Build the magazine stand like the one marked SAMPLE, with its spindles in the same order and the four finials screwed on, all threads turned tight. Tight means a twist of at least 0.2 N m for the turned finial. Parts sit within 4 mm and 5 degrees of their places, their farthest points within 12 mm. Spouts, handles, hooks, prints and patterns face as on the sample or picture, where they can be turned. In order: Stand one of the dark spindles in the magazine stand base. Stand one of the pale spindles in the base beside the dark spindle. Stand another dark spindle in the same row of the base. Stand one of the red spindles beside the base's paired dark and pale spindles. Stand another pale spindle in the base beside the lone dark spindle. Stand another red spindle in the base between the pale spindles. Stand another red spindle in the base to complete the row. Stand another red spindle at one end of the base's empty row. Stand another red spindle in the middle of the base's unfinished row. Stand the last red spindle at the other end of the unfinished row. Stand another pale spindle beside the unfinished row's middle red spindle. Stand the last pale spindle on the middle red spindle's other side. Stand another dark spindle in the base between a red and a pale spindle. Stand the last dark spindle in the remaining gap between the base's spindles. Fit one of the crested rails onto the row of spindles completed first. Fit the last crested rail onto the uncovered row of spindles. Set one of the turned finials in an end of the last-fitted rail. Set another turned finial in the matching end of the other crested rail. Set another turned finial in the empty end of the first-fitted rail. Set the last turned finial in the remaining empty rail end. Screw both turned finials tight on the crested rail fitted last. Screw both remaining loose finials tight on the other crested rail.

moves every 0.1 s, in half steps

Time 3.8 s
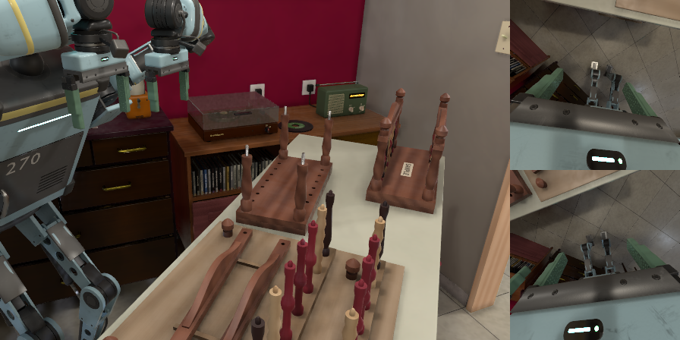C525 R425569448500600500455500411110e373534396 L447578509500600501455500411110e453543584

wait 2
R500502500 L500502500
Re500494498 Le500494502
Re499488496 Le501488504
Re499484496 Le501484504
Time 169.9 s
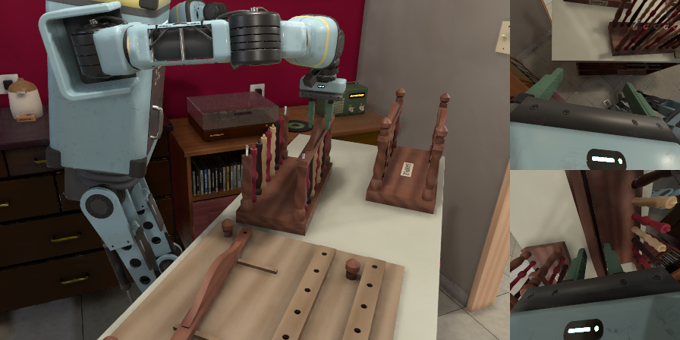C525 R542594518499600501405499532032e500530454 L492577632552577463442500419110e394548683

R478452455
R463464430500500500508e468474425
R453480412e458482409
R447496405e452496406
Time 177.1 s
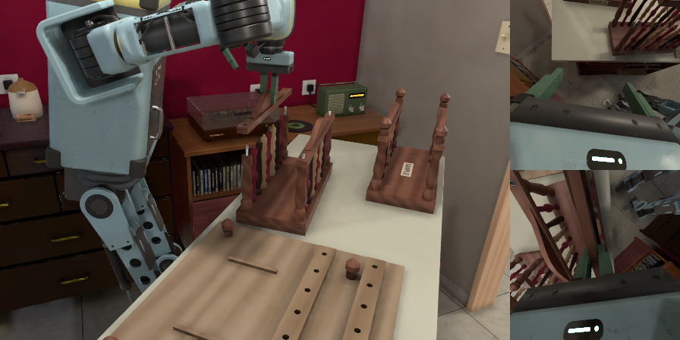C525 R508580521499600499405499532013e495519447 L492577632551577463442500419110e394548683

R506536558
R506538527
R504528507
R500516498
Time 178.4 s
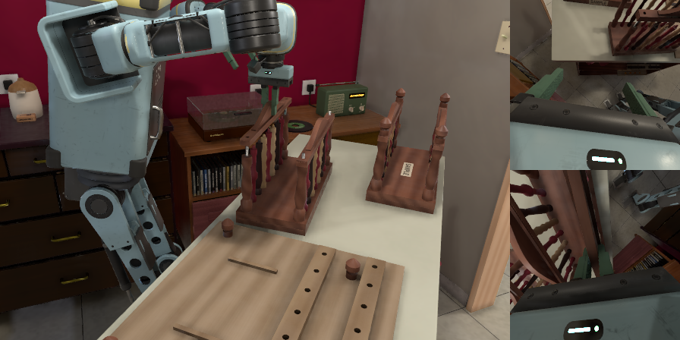C525 R509590529500600501405499532013e499524454 L492577632552577463442500419110e394548683

R500514500
R500514500
R500516500
R500516500
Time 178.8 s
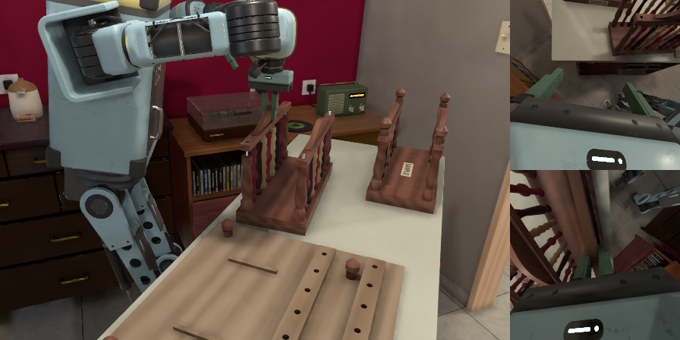C525 R509594529499600501405499532013e499526454 L492577632552577463442500419110e394548683

hold
hold
hold
R500508500
R500516500
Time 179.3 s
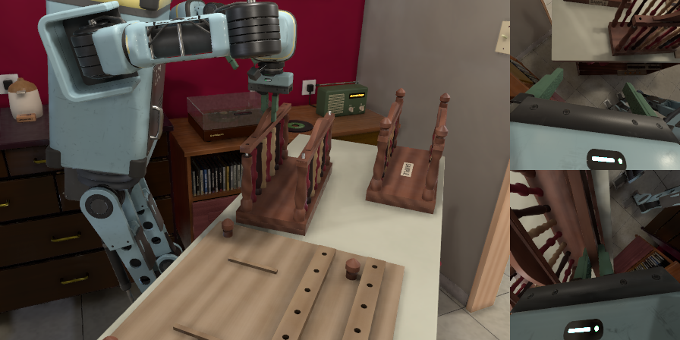C525 R509595529500600501405499532013e499527454 L492577632552577463442500419110e394548683

R500524500
R500524500
R500524500
R500524500
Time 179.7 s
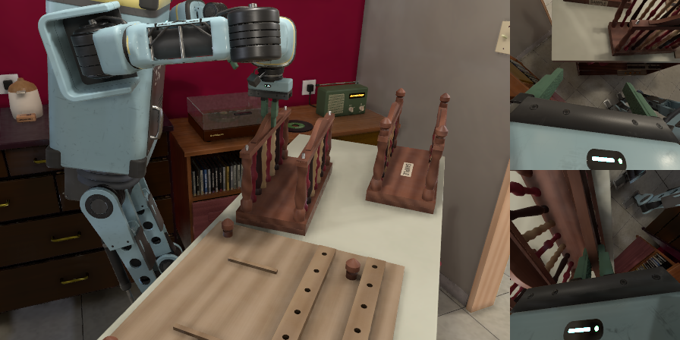C525 R509598529500600500405500532013e500529455 L492577632552577463442500419110e394548683

R500526500
hold
hold
hold
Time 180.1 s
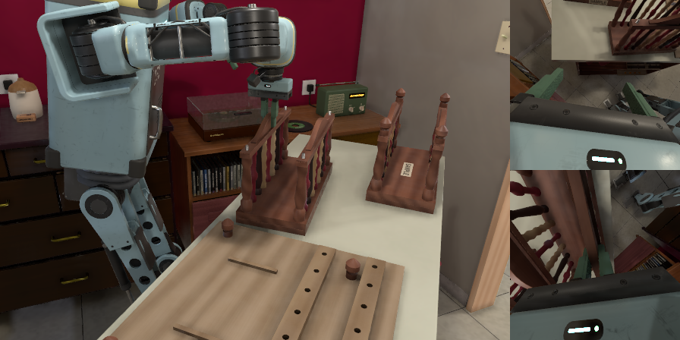C525 R509598529500600501405500532013e500529454 L492577632551577463442500419110e394548683

R500514500
R500506500500500500519
R500502500
hold
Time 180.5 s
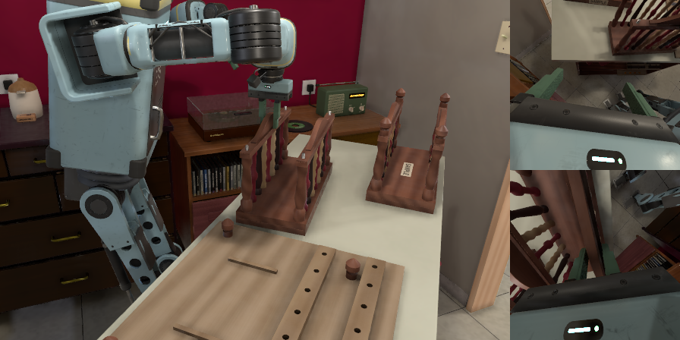C525 R509599529500600501405500532032e500529454 L492577632551577463442499419110e394549683

hold
hold
hold
hold
R500490500
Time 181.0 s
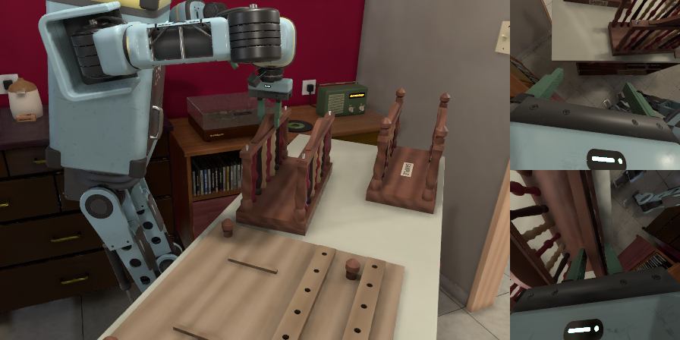C525 R509598529500600501405500532032e500529454 L492577632552577463442500419110e394548683

R500478498
R498460490e492472489
R495448477500502502500
R491450449500510502500
